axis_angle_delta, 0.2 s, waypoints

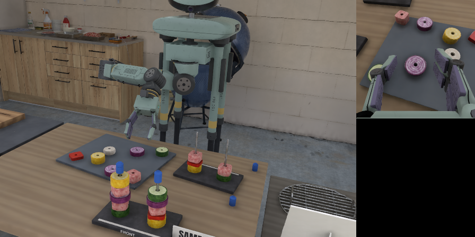R 743 1 78, 77 9 -63, 11 -99 0, 68. Base. Camera 1672 428 526, -89 -28 -35, -31 95 5

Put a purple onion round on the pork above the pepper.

position: 0.5 0.0 -1.3; rotation: -0.69 -0.14 0.71 0.7
base: 0.0 0.0 0.0
